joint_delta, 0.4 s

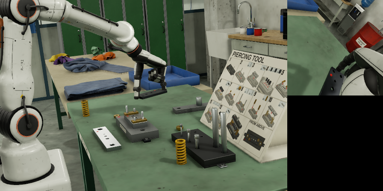R joints -26 4 110 -16 34 2, 592 262 101, 1 -1 -100, 94 34 1, 91, tips 21 -12 176, 21 137 178, 9 64 89, -14 60 80, -31 60 72. Torso joints 397. Base. Camera 128 -1206 469, 27 93 -24, 95 -30 -9

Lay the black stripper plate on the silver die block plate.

R586445533763571042485t501542504i502459501m500500500r500500500l501499501 B500500500
